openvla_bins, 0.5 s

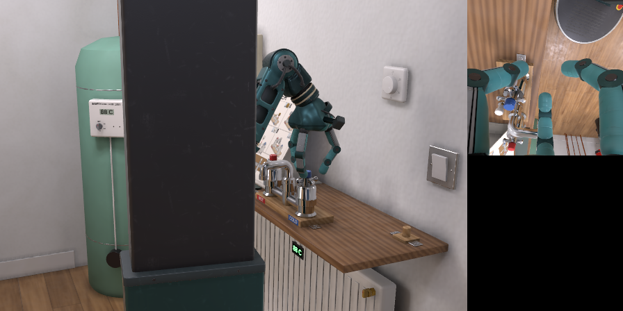R 170 28 1272, -1 97 25, -100 0 -4, 46, tips 0 -31 152, 27 15 153, -27 16 153. Base. Camera 1458, 0 -97 -24

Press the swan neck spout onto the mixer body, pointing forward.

128 130 121 128 134 130 79 128 128 128 128 128 128 128 128 128 128 128 128
